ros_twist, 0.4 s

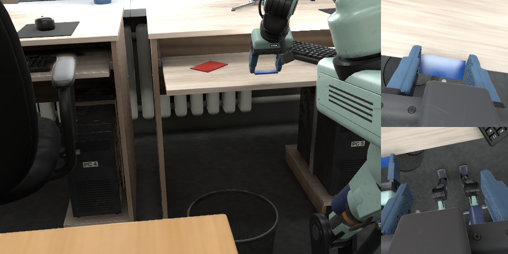R 430 6 868, 0 0 -100, 0 -100 0, 94. L 428 175 691, 56 -1 -83, -1 -100 0, 61. Camera -742 484 1041, 91 -8 -40, -10 -99 -3

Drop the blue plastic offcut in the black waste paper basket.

right_twist: {linear: {x: 0.000, y: 0.000, z: 0.000}, angular: {x: 0.00, y: 0.00, z: 0.00}}
right_gripper: {position: 0.094}
left_twist: {linear: {x: -0.086, y: 0.066, z: -0.188}, angular: {x: 0.00, y: 0.06, z: 0.14}}
left_gripper: {position: 0.051}
